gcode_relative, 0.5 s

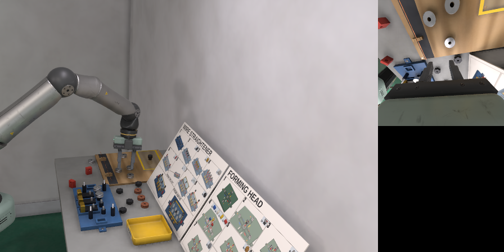R 470 -351 69, -22 -2 -98, 48 -87 -9, 40. Base. Camera -945 -992 807, 91 25 -33, 29 -96 7

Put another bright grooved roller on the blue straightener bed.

G91 G1 X35.3 Y-2.8 Z-25.2 A0.9 B-10.5 C6.5 S43.4
